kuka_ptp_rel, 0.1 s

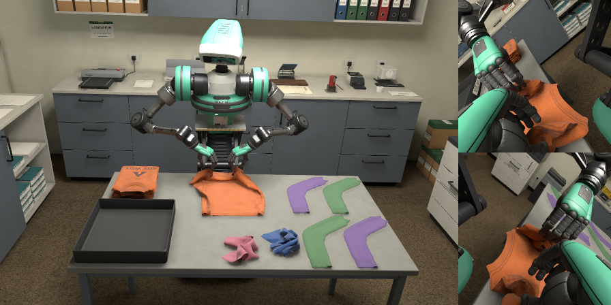R joints 12 48 -34 128 72 -68 -41, 302 -71 73, 1 9 -100, 4 100 9, 28, tips 15 25 124, 21 68 125, 4 69 125, -12 69 122, -27 71 109. L joints 11 47 -31 127 75 -71 -47, 300 79 74, 0 -9 -100, 4 99 -9, 28, tips 15 -25 125, 21 -68 125, 4 -68 125, -13 -69 122, -28 -71 109. Torso joints 317. Base. Camera 2068 -86 1012, -90 6 -44, 5 100 3

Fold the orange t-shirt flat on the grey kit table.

R: PTP_REL {A1 1.08, A2 0.41, A3 0.94, A4 0.67, A5 1.39, A6 -1.16, A7 0.82}
R: GRIP(34.8)
R: SET_thumb({thumb_x 0.0, thumb_y -1.2, thumb_z 0.0})
R: SET_index({index_x 0.0, index_y 1.2, index_z 0.0})
R: SET_middle({middle_x 0.0, middle_y 1.3, middle_z 0.0})
R: SET_ring({ring_x 0.0, ring_y 1.3, ring_z 0.0})
R: SET_little({little_x 0.0, little_y 1.3, little_z 0.0})
L: PTP_REL {A1 0.93, A2 0.52, A3 0.99, A4 0.80, A5 1.36, A6 -1.07, A7 0.91}
L: GRIP(33.8)
L: SET_index({index_x 0.0, index_y -1.2, index_z 0.0})
L: SET_middle({middle_x 0.0, middle_y -2.0, middle_z 0.0})
L: SET_ring({ring_x 0.0, ring_y -1.3, ring_z 0.0})
L: SET_little({little_x 0.0, little_y -2.0, little_z 0.0})
